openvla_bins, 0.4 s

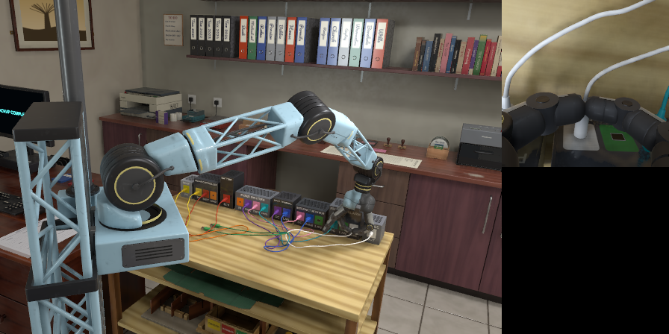R 386 251 1611, -15 94 32, -92 -25 30, 0, tips 0 -12 159, 30 95 176, 0 9 161, -30 95 176. Base. Camera 1565, 4 -95 -31

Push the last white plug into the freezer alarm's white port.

123 135 112 128 128 128 17 128 107 138 128 146 116 128 157 144 128 145 118 129 128 129
